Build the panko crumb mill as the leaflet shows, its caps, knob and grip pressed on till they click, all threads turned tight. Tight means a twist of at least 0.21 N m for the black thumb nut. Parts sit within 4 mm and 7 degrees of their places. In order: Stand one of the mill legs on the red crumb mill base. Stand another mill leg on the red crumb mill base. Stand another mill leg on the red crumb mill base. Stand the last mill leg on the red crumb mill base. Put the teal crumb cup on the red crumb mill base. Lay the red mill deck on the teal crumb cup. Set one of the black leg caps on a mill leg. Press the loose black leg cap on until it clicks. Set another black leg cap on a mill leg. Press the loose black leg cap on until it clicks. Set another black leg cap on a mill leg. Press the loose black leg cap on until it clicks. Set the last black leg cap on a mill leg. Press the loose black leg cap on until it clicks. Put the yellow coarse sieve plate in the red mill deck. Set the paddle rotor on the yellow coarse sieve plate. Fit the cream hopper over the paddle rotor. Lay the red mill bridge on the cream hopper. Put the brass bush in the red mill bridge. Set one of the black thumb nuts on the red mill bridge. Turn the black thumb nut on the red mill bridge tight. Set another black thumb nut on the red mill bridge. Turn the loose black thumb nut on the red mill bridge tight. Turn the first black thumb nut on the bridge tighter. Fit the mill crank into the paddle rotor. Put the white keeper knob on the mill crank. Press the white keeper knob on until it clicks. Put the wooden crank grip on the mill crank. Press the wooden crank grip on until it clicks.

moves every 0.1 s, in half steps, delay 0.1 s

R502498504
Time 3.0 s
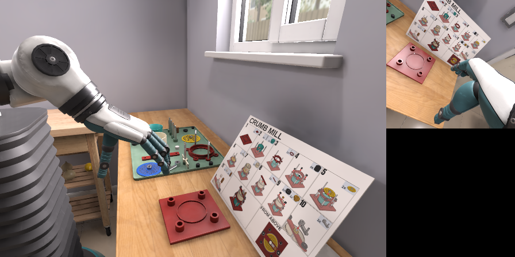C522 R474556335500600500595500530096t515488623i521606624m504606625r487607622l472604602e385516280

hold
Ri501500500r500489501l500498501
Ri502500500m501500500r500458494l502476507
Rm502500500r502436467l506446496
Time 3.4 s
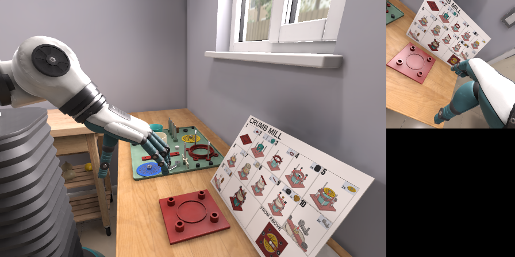C522 R474556335500600500595500530096t515488623i522605624m504606625r487592623l472599605e385518280

Rm502500500r503447447l507438468
Ri501500500r502475452l504460454
Rl502486464
Rr500500493
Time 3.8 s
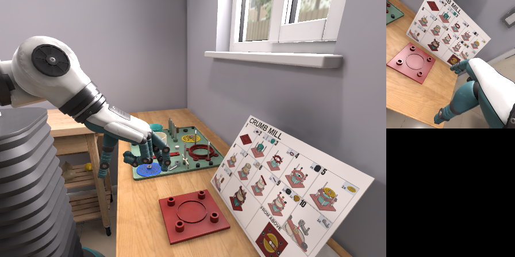C522 R474556335500600500595500530096t515488623i524605624m506606625r490540569l478538566e385518280

Rr500500498l501500497
R501496502l501500498
R504496500r500500499l501500498
R511496495499500498500
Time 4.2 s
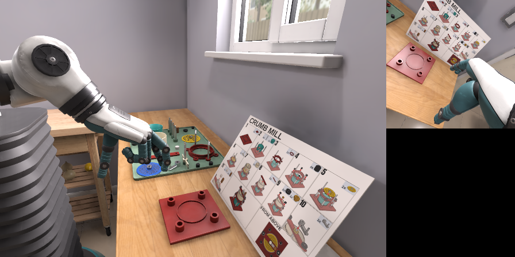C522 R474556334500600500595500530096t515488623i524605624m506606625r490540567l479538562e385517280

R517498493l500500498
R521500493499500498500
R522502500499498498500
R519504505500496500500l500501499
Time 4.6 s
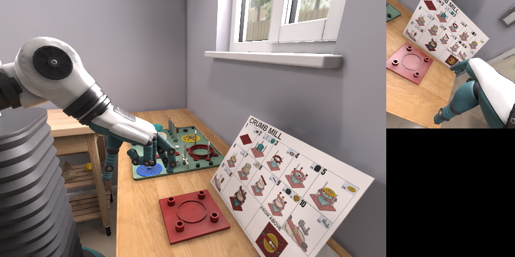C522 R478556332501600500595499530096t515488623i524605624m506606625r490540566l479538561e387530286

R517504510499494503500
R512502512499494503500
R507500512
hold
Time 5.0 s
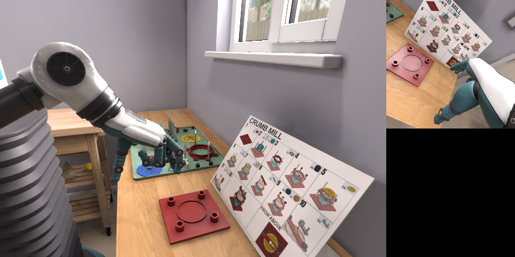C522 R481557334500600500594500534096t515488623i524605624m506606625r490540566l478539560e391540294

hold
hold
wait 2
R498496505
R498494505
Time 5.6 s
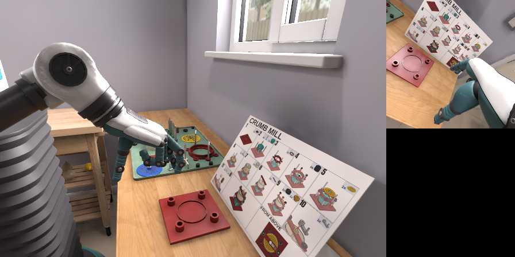C522 R481557334500600500594500534096t515488623i524605624m506606625r490540566l478539560e392541294

hold
hold
hold
B500500501
B501501506
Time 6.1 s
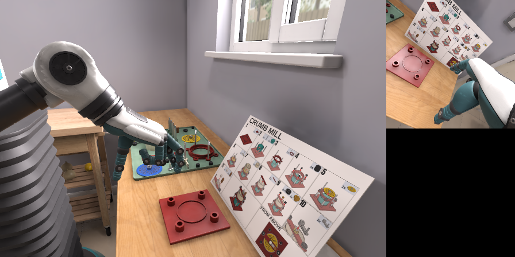C522 R481557335500600500594500534096t515488623i524605624m506606625r490540566l478539560e392541294

B502503515
B504505524
B506507533
B507509542
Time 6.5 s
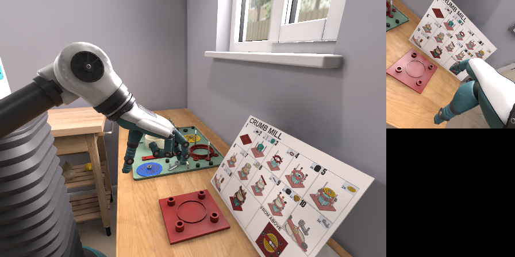C522 R485557347500600500592500540096t515488623i524605624m506606625r490540566l478539560e400541301

B507510550
B508512557
B510513563
B511514569
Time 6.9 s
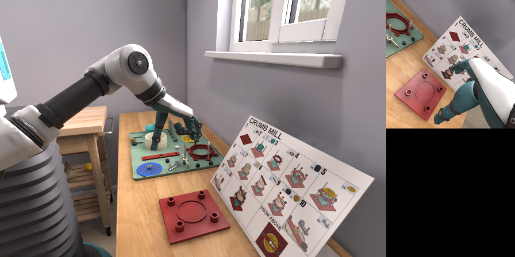C522 R493557379500600500583500555096t515488623i524605624m506606625r490540566l478539560e417541319

B511515573
B511516577
B511517579
B512517580
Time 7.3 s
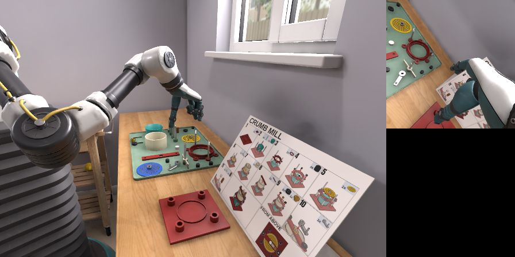C522 R496557424500600500568500573096t515488623i524605624m506606625r490540566l478539560e435541347

B512517580
B511516579
B511516578
B511515574
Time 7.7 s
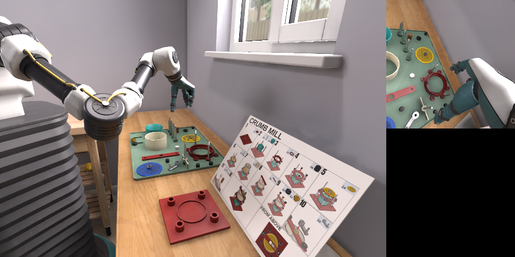C522 R487557470500600500549500587096t515488623i524605624m506606625r490540566l478539560e447541381

B511515570
B510513565
B509512558
B507510550
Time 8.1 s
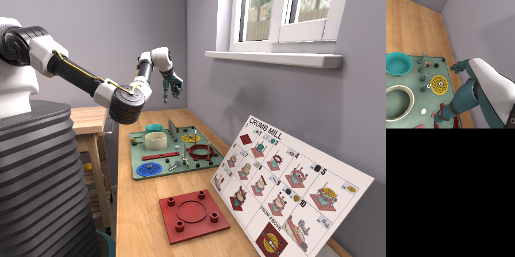C522 R472557505500600499530500595096t515488623i524605624m506606625r490540566l478539560e450541410

B506509543
B505507535
B504505526
B503503517
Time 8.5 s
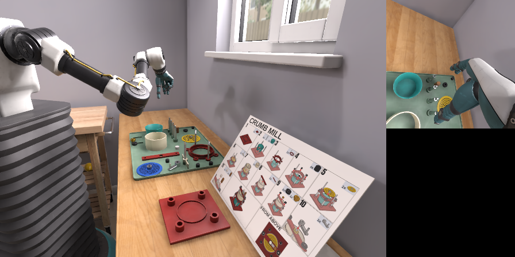C522 R460557523500600500520500598096t515488623i524605624m506606625r490540566l478539560e449541426

B502502508
hold
hold
hold
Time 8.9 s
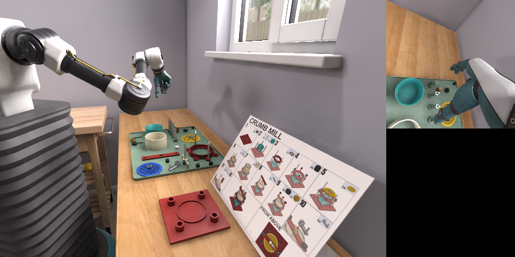C522 R459557525500600500518500598096t515488623i524605624m506606625r490540566l478539560e449541428

R497506499e503504497
R496522502e505518496
R496538502e507530495
R498540501e510532494
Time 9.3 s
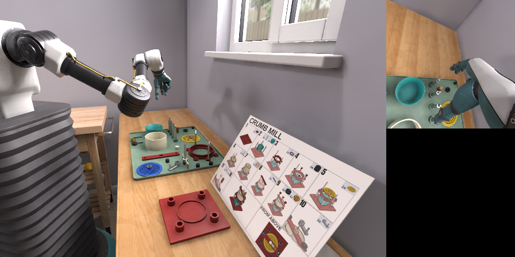C522 R459562525500600500518500598096t515488623i524605624m506606625r490540566l478539560e449545428

R498530501e510522494
Re508508494
hold
hold
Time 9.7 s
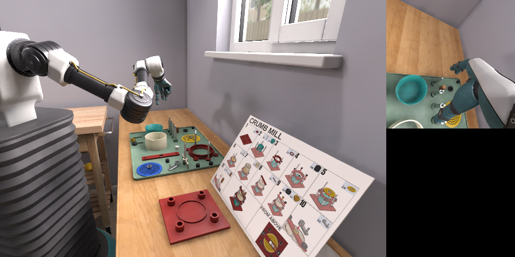C522 R459566525500600500518500598096t515488623i524605624m506606625r490540566l478539560e451548427

R497498499
hold
hold
R500502504t500508501i500489501m500492500
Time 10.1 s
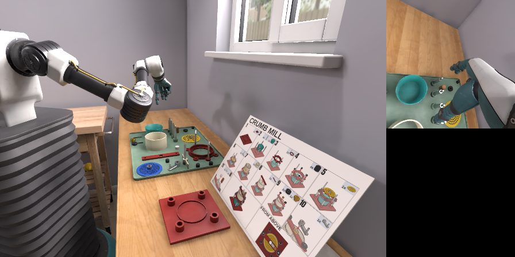C522 R459566525500600500518500598096t515488623i524605624m506606625r490540566l478539560e451548427

R499508509t500512501i500485501m500488500
R500510511t500513501i500486500m500488500
R500510511t500512500i500489500m500488500
R502508510t500513500i500488500m500488500
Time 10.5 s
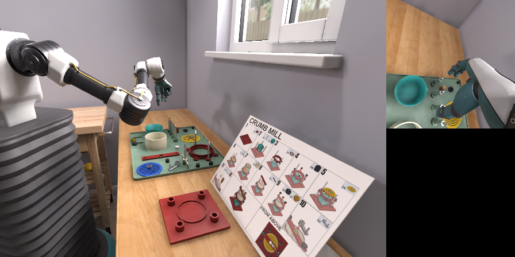C522 R459568527500600500518500598074t515502624i524589625m506593625r490540566l478539560e448553430

R502510510t500513500i500487500m500488500
R502510510t500513500i500488500m500488500
R502510510t500511500i500489500m500488500
R503510512t500510500i500495500m500488500
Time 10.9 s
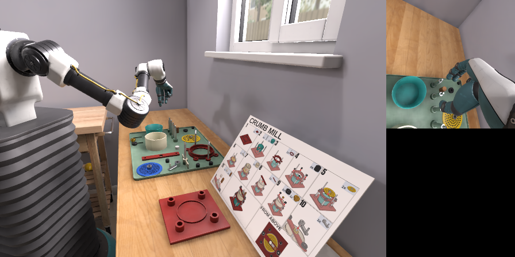C522 R460571529500600500518500598044t515517624i524574625m506578625r490540566l478539560e445556434

R504514514t500507500i500496500m500495500
R504514516t500502500i500498500m500496500
R504516516500502500500t500499500i500499500m500499500
R504516514t501508498i500495499m500494498r500501499l500500499
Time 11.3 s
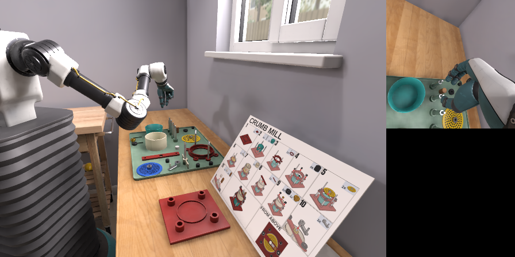C522 R462575532500600500519500598033t515522624i524570625m506571625r490540566l478539560e441560438

R504516514t500502500i500499500m500499500
R504514516t501509498i500495499m500496499
R504514516t499498501i500502501m500502501r500500501l501500500
R504516514i500502500
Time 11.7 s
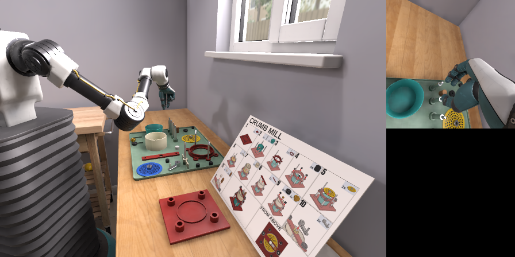C522 R463579535500600500519501598023t516529623i524566625m506567625r490541566l478539559e438563443

R504514514
R504516514
R502516514t500499500
R502516514
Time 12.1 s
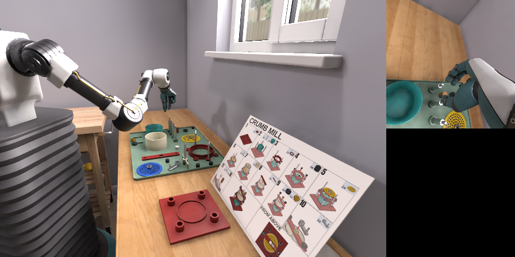C522 R464583539500600500519500598029t515525624i524569625m506569625r490540566l479539559e435565446

R504514514
R504516514
R506520515502502499500
R507540521
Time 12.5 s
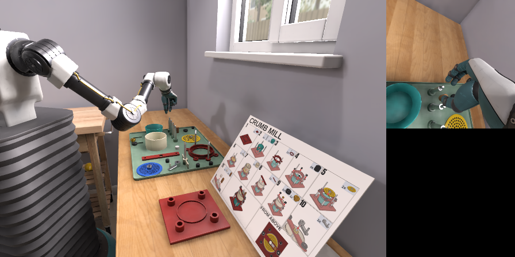C522 R466587542500600500519500598030t515524624i524569625m506569625r490540566l479539559e432567450

R508560525
R505566517
R502558506
R499544498
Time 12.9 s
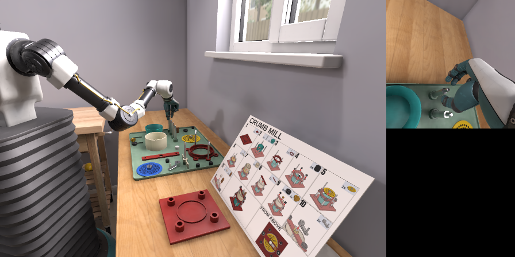C522 R467600546500600500520500598030t515524624i524569625m506569625r490540566l479539559e427570453

R497532497
R497516499
R497502499
hold
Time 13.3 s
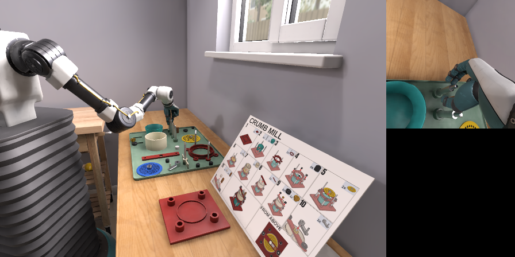C522 R467605545500600500520500598030t515524624i524569625m506569625r490540566l479539559e426571453

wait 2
Rt500505500i500496500m500495500
R498494496
Rt500505500i500496500m500495500
Rt500505500i500496500m500495500
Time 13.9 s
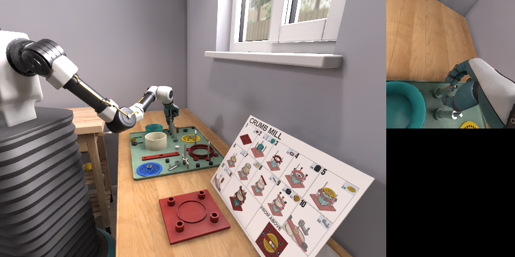C522 R467604545500600500520500598022t515528624i524566625m506565625r490540566l479539559e426571452

Rt500504500i500496500m500495500
Rt500504500i500496500m500495500
Rt500504500i500496500m500495500
Rt500504500i500496500m500495500
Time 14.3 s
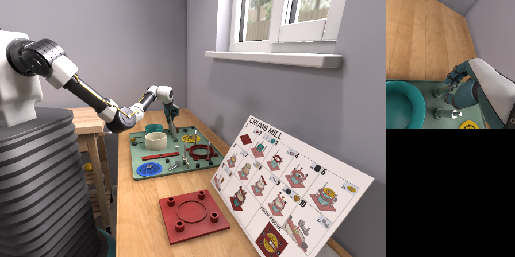C522 R467604545500600500520500598013t515533624i524562625m506560625r490540566l479539559e426571452

Rt500505500i500496500m500495500
Rt500500499i500495500m500497500
Rt500502499i500499500m500499499
R497492499t500506498i499499499m500497498r500500499l500500499
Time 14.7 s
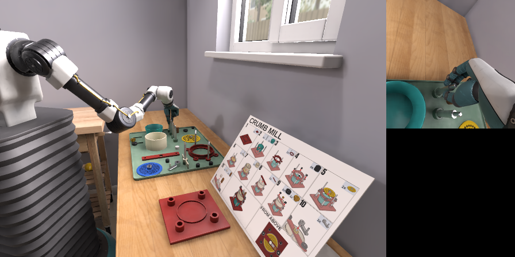C522 R467604545500600500520500598008t515534625i524558626m506556626r490540566l479539559e426571452

R497474499t501509498r500500497l500500497
R499450498499502498500t501507498m500498499
R502424499t500505499i500497499r500500497
R506408500m500497499r500500497l500501498
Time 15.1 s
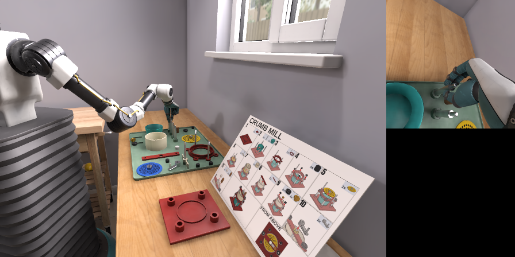C522 R467598545500600500521500598007t516536624i523559625m506556625r490540564l479539557e428569453

R510398498t500505499l500501498
R512400497500502500500t500507498i499496499m500496498r500500497l501501498
R511412500l500501498
R506434500r500501497l500501498
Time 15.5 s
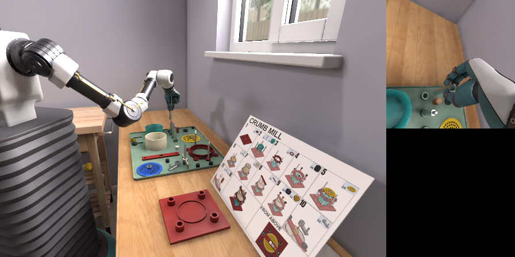C522 R470579545501600500522500598006t515536624i524559625m506556625r490540561l479540555e433562457

R502462499
R499484498
hold
Rm500497499r500501499l500500499
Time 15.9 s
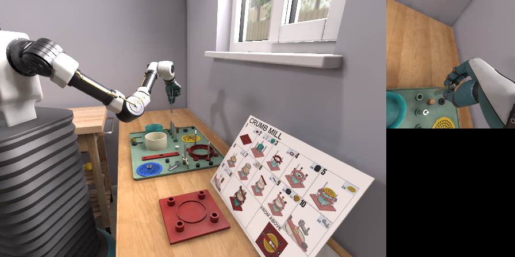C522 R471572545501600500522500598006t515536624i524559625m506556625r490541558l478541553e435560458

hold
B500499498
B498498491
B496495480
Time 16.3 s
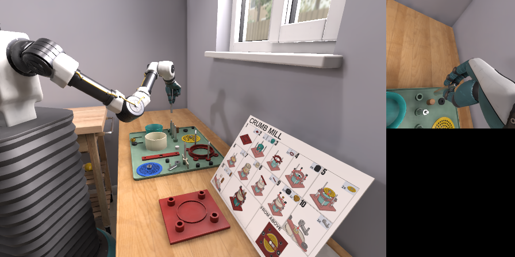C522 R472572545501600500522500598006t515536624i524559625m506556625r490542557l478541552e435560457

B493492469
B491489459
B489486450
B487484442
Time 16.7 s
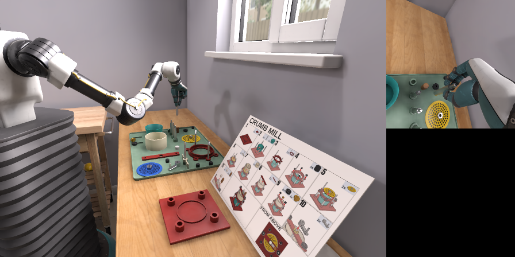C522 R485573525501600500532500595006t515536624i524559625m506556625r490542557l478541552e441560439

B486483434
B485482430
B483481426
B483480424
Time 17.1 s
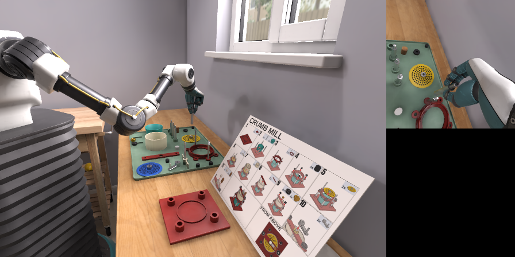C522 R507573484500600500551500586006t515536624i524559625m506556625r490542557l478541552e445560408

B483480421
B483480422
B483481424
B484482428
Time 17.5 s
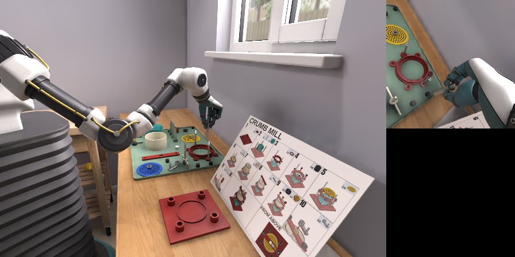C522 R520573432500600500570500572006t515536624i524559625m506556625r490542557l478541552e443560373

B485482432
B486484439
B488486447
B490488454
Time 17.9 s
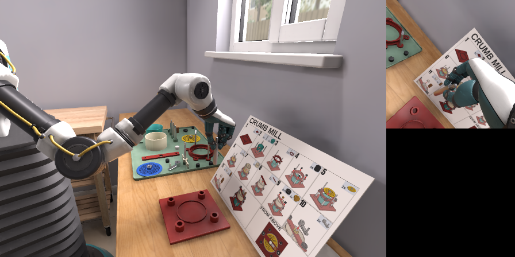C522 R522573386500600500583500556006t515536624i524559625m506556625r490542557l478541552e434560345

B492490463
B495493474
B497496485
hold
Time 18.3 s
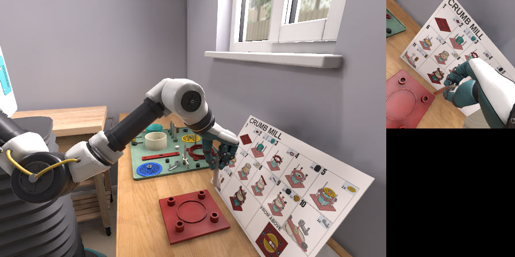C522 R519572363500600500588500548006t515536624i524559625m506556625r490542557l478541552e429560334

hold
R500526504 B500500500
R500556506501500497500
R500582506503500497500
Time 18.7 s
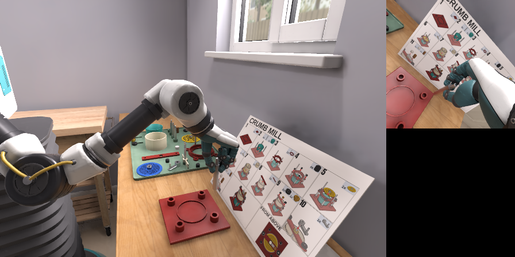C522 R519576363500600499588500547006t515536624i524559625m506556625r490542557l478541552e427562334

R501588508503500497500
R499576509
R499554507501500497500
R497524503
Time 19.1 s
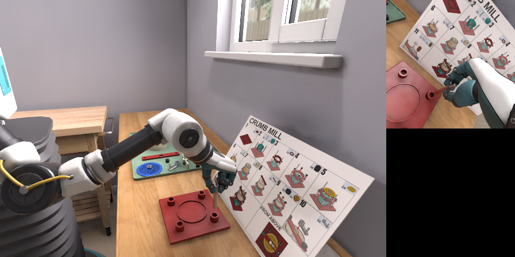C522 R520593365502600501588498547006t515536624i524559625m506556625r490542557l478541552e423568336

R496506502
hold
hold
hold
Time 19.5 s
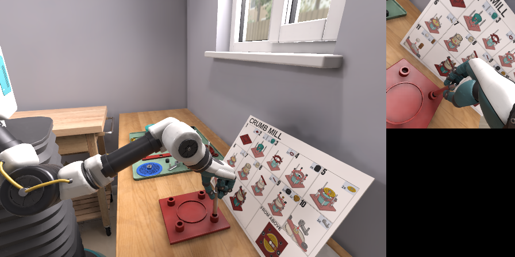C522 R520596365503600502588497547006t515536624i524559625m506556625r490542557l478541552e422568336

hold
hold
R497494499
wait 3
R496498502501500502500
